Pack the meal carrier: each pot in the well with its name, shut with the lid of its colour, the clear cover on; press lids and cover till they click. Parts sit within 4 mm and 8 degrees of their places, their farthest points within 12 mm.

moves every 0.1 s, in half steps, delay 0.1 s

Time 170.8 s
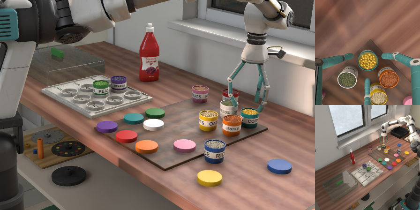C522 R582651619500600500445500416082t500453700i541524699m460523699e540539548

R496548497m504498500
R498536496t500505500i495498500m504497500
R497518499502500499500t500505500i495498500m505497500
Rt500505500i495497500
Rt500506500i495497500m505498500
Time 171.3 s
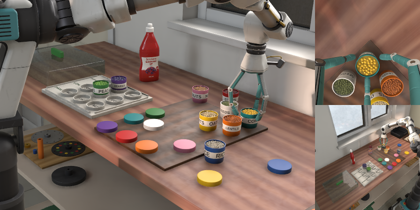C522 R582659619500600500445500416066t500460700i534520700m466519700e541542550

Rt500506500i495497500m505497500
R497496499t500506500i495497500m505497500
R497492499t500506500i495497500m505497500
R497476499t500503499i496498499m503498499
R493456499t500507498i491494497m509495497
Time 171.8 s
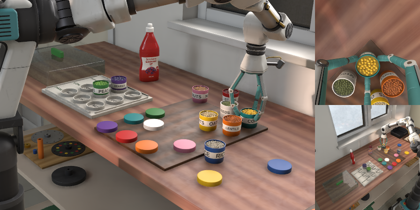C522 R582658619500600500445500416055t500467700i530518700m471517700e541542549

R482426504t500511497i486491496m514492496
R465406510t500512497i485490496m515491496
R436408524i485491496
R410424534e487464500
R388452543498498501500e491474513
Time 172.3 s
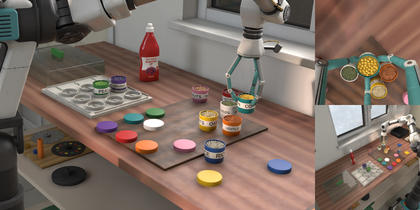C522 R576643621501600500445501416053t500468699i529517700m471517699e537532546

R380474546e493482523
R377490548e494486534
R375496549501498502500
R372500548
R372500548501498502500
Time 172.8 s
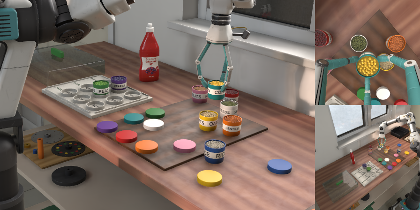C522 R550639631500600500446500416053t500468699i529517700m471517699e535526551

R374500547
R374500547
R374502547500498500500
R374502547
R377502548501498502500t500510498i485490496m515492496
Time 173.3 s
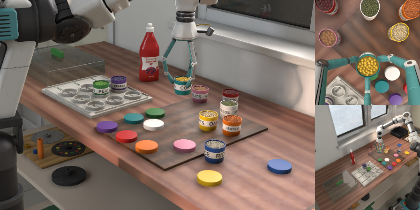C522 R523639641501600500447500415053t500468699i529517700m471517699e533525563

R376502546e501536571
R376502546501498502500
R374502547
R374504547
R375504545501498502500
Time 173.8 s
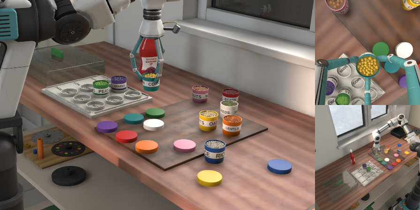C522 R496640652500600500448500414053t500468699i529517700m472517699e532533580

R379504545
R387504541501498502500
R406502534e494646571
R428500526e495656554
R458498514e496612533
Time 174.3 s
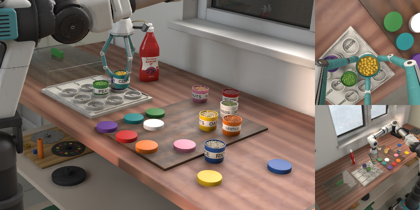C522 R471642661500600499449499414053t500468699i529517700m472517699e531560596

R480496505e494554516
Re498510505
Ri484492496
hold
hold
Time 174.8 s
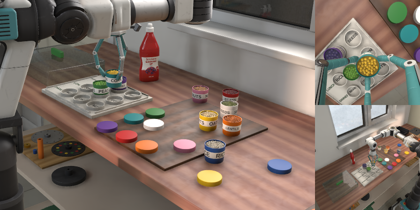C522 R468642662499600500449500414053t500468699i529517700m472517699e530567598

R498520496
R500542496499500498500
R500560496
R499562498
R499552498
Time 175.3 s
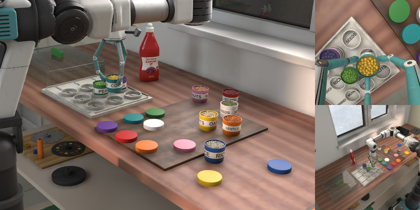C522 R469651662500600499449500414053t500468699i529518700m472517699e530570598

R498536496
R499524498
R498518496
hold
hold
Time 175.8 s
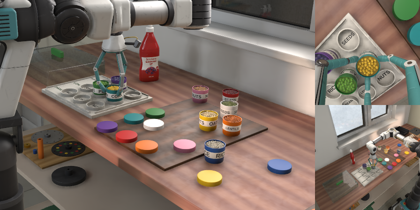C522 R469658662500600500449500414053t500468699i529518700m472517699e530572599

hold
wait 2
R498498496i485490496m515493497
R499498494
hold
hold
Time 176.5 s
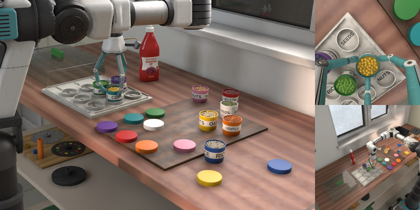C522 R469658662500600500449500414053t500468699i529517700m472517699e530571598

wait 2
Rt500505499i492495498m508496498
Rt500501500i500500501m500500501
R499496498t500499500i501500500m499501500
Rt500499500i501501500m499501500
Rt500498500i502501500m499501500
R496492497t500497500i502501500m498501500
R496478497t500492500i507504500m493504500
R504460498t500488500i509505500m490505500
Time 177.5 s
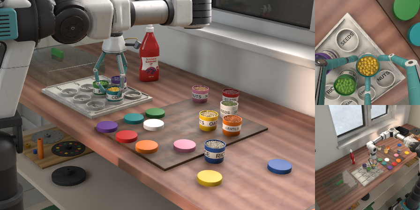C522 R469657662500600500449500414064t500462699i533520700m467520700e530571598

R529448501
R560446505
R592458507
R612474511
R623488512
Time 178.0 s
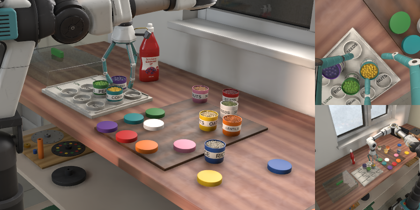C522 R485648664500600499449500414081t500453699i540524700m460523700e532552593

R626494513
R626498513
R626500513
R626504513
R626504513
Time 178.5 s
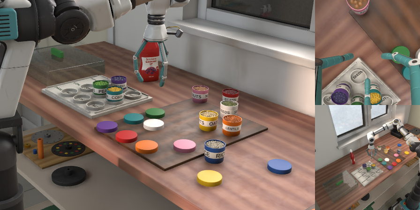C522 R513648668500600499449499414081t500453699i540524700m460523700e532542587

R625506511
R625506511
R620506509
R611506509
R590504508
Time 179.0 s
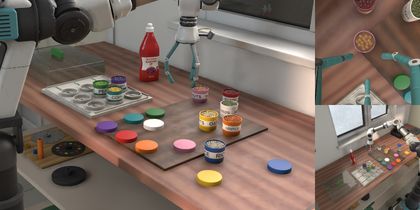C522 R537650671499600499449499414081t500453699i540524700m460523700e533545586

R567502506
R538500500
R516498497
hold
hold
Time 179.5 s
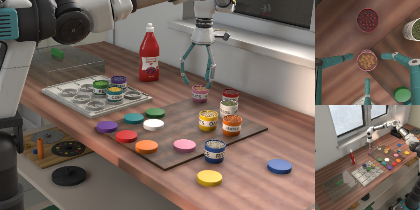C522 R546651672500600500449500414081t500453699i540524700m460523700e534548587

hold
R499520498t500503501i498498500m502499500
R499540498502498499500t500505501i496497500m504497500
R498548496t500505500i495497500m504497500
R499534498t500505500i495498500m504497500
R498516496t500506500i495497500m505498500
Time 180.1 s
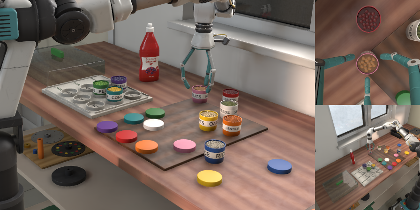C522 R546657672500600500450500413071t500458700i536521700m463521700e534550588

Rt500505500i495497500m505498500
Rt500506500i495497500m505498500
R498498496t500506500i495497500m505497500
Rt500506500i495497500m505497500
R498492496t500502499i498499499m501499499
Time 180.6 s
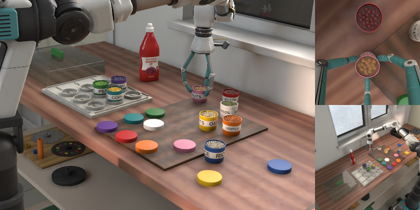C522 R546659672500600500450500413056t500467700i530517700m470518700e534551588

R496476495t500506498i492496498m507496498
R491454495t500510497i487492496m512493497
R471426490500498500500t500512497i484490495m515491496e502478486
R443412483500494500500i485490496
R410422474500488500500t500511498
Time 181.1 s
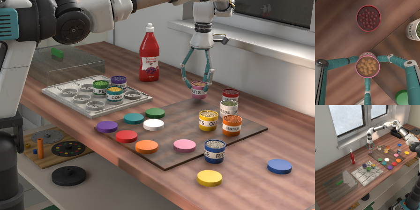C522 R544651671500600500451500413053t500468699i528517699m471517699e534545585

R387446468500484500500
R370470465500480500500
R365486463498480501500
R363494464499480503500
R363496464499480503500
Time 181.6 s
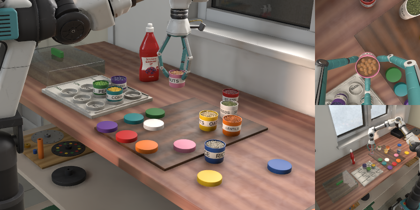C522 R516642664501600500463501407053t500468699i528517699m471517699e533536581

R365498463499480503500
R365498463500480500500
R363498464500480500500e499524525
R363496464500480500500
R363496464499480503500
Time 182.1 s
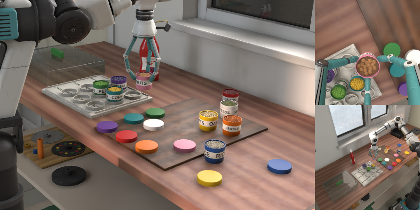C522 R489642657501600500477501403053t500468699i528517699m471517699e531538585

R365498463499480503500
R366498462499478503500
R373498466498478501500
R393498471498478501500
R422498480501482502500
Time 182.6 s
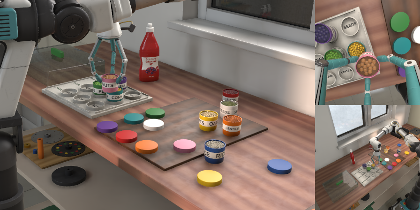C522 R461642649501600500493500400053t500468699i528517699m471517699e530563597

R453496489501488502500
hold
R489494496
hold
hold
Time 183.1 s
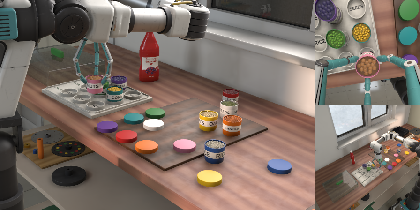C522 R453642647500600500500500400053t500468699i528517699m471517699e528579600

R497520499
R497542499
R497560499
R497562499
R497552499
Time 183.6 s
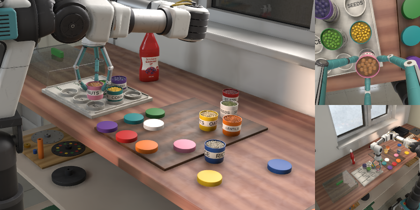C522 R453651647500600500500500400053t500468699i528517699m471517699e528581600

R499538498
R499524498
R498518496
hold
hold
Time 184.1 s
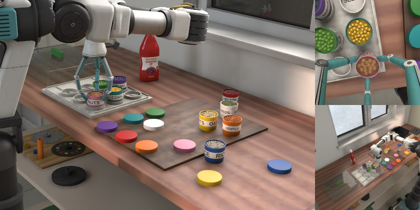C522 R454658647500600500500500400053t500468699i528517699m471517699e528583599

hold
Rt500508499i489493498m511494498
R497498499t500503499i496498499m504498499
Rt500499500i501500500m499500500
Rt500499500i501501500m499501500
R496496497t500498500i501501500m499501500
R496492497t500498500i502501500m498501500
R496476497t500494500i505503500m495502500
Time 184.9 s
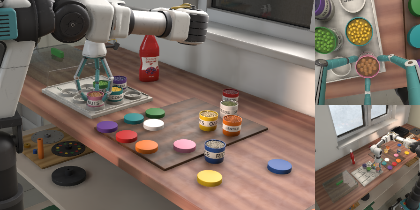C522 R454658647500600500500500400058t500465699i530518699m469519699e528583599

R501460497t500489500i510505500m491505500
R514456498t500489500i509505500m492504500
R529462495
R539468493e510314480
R547470491
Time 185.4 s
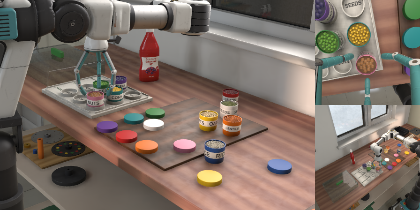C522 R457651647500600500500500400081t500453699i540524699m460523699e530563598

R571476490
R602482486
R625490484
R631494481
R631498481
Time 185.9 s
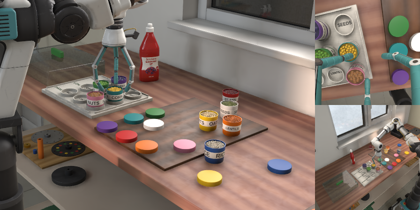C522 R479647645500600500500500400081t500453699i541524699m459523699e530533584

R629500482e501450437
R631500481
R630500480
R628502481
R628502481
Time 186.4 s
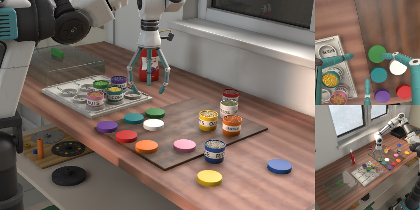C522 R508648642499600500500500400081t500453699i541524699m459523699e531525571

R629502482
R629502482501500497500
R626502481
R626504481
R627504483
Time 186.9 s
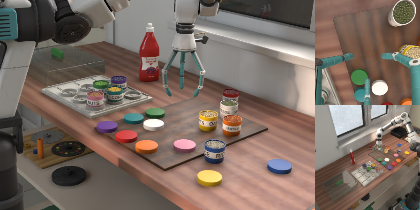C522 R536649639500600500500500400081t500453699i541524699m459523699e534526563

R627504483
R623504483
R615504485
R593502486
R571500490
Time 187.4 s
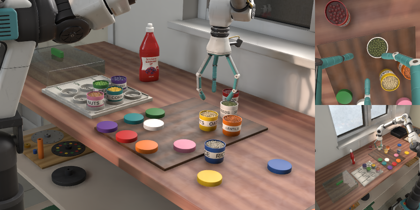C522 R561650637500600500500500400081t500453699i541524699m459523699e537533561

R539498494
R516498497
hold
hold
hold
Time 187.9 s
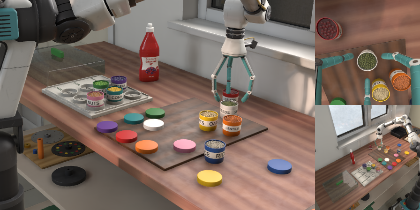C522 R568651636500600500500500400081t500453699i541524699m459523699e537534561

hold
hold
R496498500
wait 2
R497520499t500505500i496497500m504498500
R497540499
R497546499t500505500i496497500m504498500e511542519
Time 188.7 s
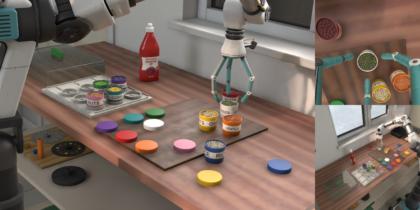C522 R568654636500600500500500400074t500457699i538522699m462522699e537535562

R498534501t500505500i496498500m504498500
R497518499t500505500i496498500m504498500
Rt500505500i496498500m504498500
Rt500504500i496498500m504498500
Rt500504500i496498500m504498500
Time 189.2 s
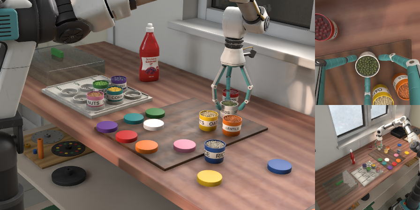C522 R568659636500600500500500400060t500465699i532518700m468519699e538538563

Rt500504500i496498500m504498500
R497492499t500504500i496497500m504498500
R497476499t500500501i499499500m500499500
R492456502t500504499i494496498m505496499
R476430509500504500500t500509498i489493497m511493498
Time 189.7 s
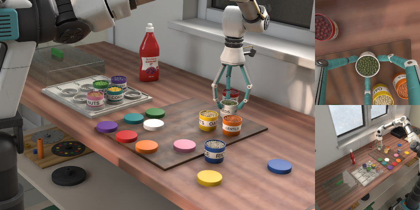C522 R567654636500600500500500400055t500466700i529517699m470517699e538537562

R452414521500508500500t500512497i486492497m515492497
R422422535500514500500
R398444547500518500500i486492497
R382470555500520500500
R377484557500522500500
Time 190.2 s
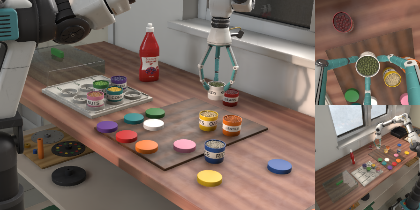C522 R552642644501600500490500401053t500468699i529517699m471517699e534528564

R377494557501522502500
R377496557501524502500
R377498557501522502500e494520561
R377498557501522502500
R377498557501522502500
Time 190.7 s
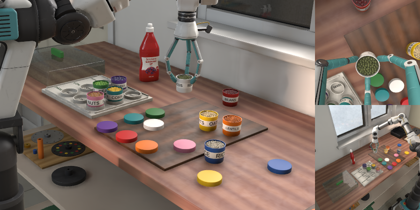C522 R522642658500600500471500404053t500468699i529517699m471517699e531528576

R377496557501524502500
R377496557501524502500
R377496557500522500500
R380496555500522500500
R387496552501522502500
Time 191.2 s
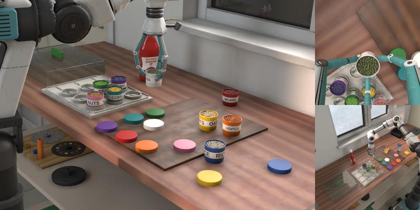C522 R498642669501600500457500410053t500468699i529517699m471517699e527534591

R406496541501524502500
R430496529501522502500
R457494516503516501500
hold
Rt500510498m513491496
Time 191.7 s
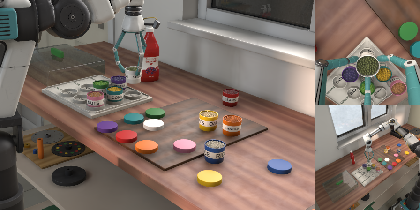C522 R484642675500600500445500417053t500468699i529517699m471517699e523538600

hold
hold
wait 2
R500496496
R502496495
hold
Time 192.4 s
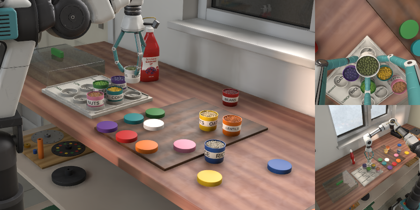C522 R484642675500600501445500417053t500468699i529517699m471517699e523538600

hold
hold
hold
R496518497499500498500
R496540497
R497560499
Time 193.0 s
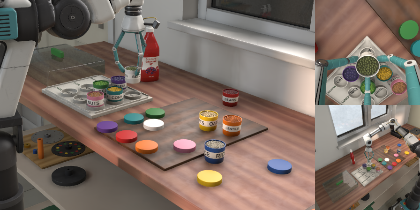C522 R484644675500600500445500416053t500468699i529517699m471517699e523539601

R499560498
R500550496502500499500
R500534496
R498524496
R498516496
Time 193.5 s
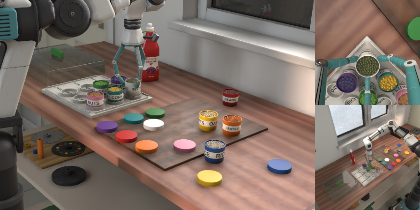C522 R484656675501600500445501416053t500468699i529517699m471517699e522543604

R498508496
R498502496
R498498496500500500500
hold
hold
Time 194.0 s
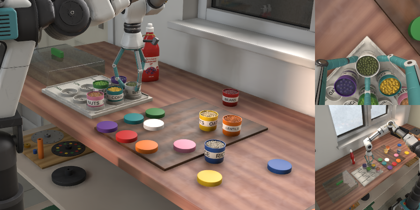C522 R484657675501600500445501416053t500467699i529517699m471517699e522544605

Rt500508499i490493498m510494498
R498496496t500503499i497498499m503498499
Rt500499500i501500500m499500500
Rt500499500i501501500m499501500
Rt500498500i501501500m499501500
R498492496t500498500i502501500m498501500
R501476497t500495500i505503500m495502500
R509458496t500490500i509505500m490505500
R535444494500502500500t500490500i509505500
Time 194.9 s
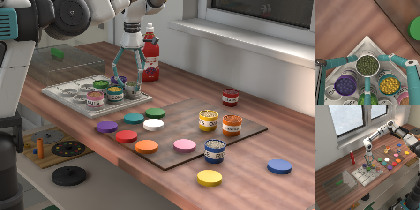C522 R484656676501600500445501416065t500461699i534520699m467519699e522543604

R566442490500506500500
R597454489500508500500
R615470489500510500500
R623484488500512500500
R627494488499512498500
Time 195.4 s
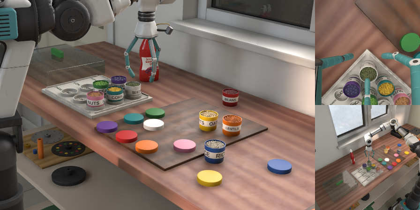C522 R502646675500600501441501419081t500453699i541524699m460523699e528539594

R627498488499512498500
R628502489499512498500
R628502489500512500500
R627504488500512500500
R627504488502512499500
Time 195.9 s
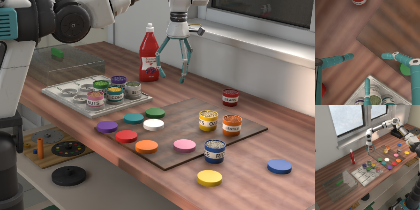C522 R530647673500600500434500425081t500453699i541524699m460523699e530540589

R625506489501512497500
R625508489501512497500
R625510489499512498500
R621510488500512500500
R610514489500512500500
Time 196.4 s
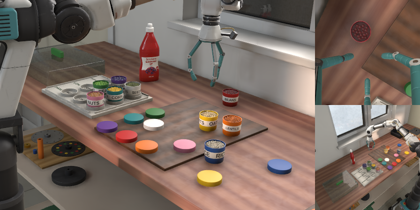C522 R558649672500600500427500431081t500453699i541524699m460523699e532548590

R588516489502512499500
R562518490501510497500
R533512491501508497500
R512504492
hold
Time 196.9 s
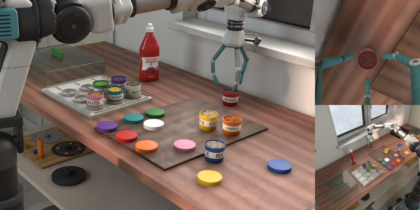C522 R574653671500600500422500437081t500453699i541524699m460523699e532557593

hold
hold
R495518494t500505500i496498500m504498500
R495540494
R494546492t500505500i496498500m504498500
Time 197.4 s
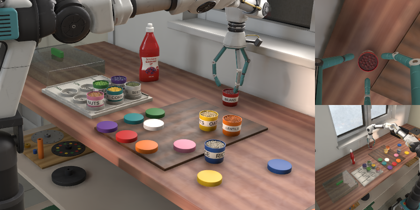C522 R574656672500600500422500438074t500457699i538522699m462522699e532558593

R497534493t500505500i496497500m504498500
R497514493t500505500i496497500m504498500
Rt500505500i496498500m504498500
R494498492t500505500i496498500m504498500
Rt500504500i496498500m504498500
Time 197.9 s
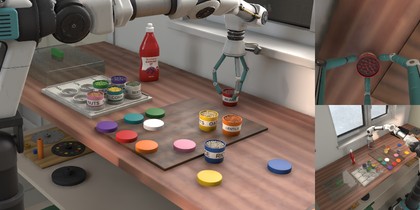C522 R574661671500600500422500438061t500465699i533519700m468519699e532561594

R495496494t500504500i496498500m504498500
R495490494t500504500i496498500m504498500
R495474494t500500501i499500500m500499500
R495450494t500504499i494496499m505496499
R488416494t500508498i489493497m511493498
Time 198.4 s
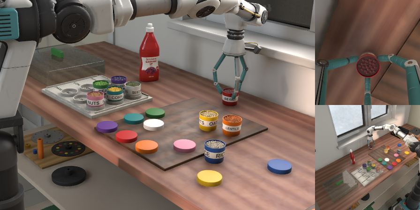C522 R574658672500600500422500438056t500467700i530517700m470517699e532559594

R480388494t500512497i486491496m515492496
R455378495
R430384498i487493497
R402410500i486493497
R382436504
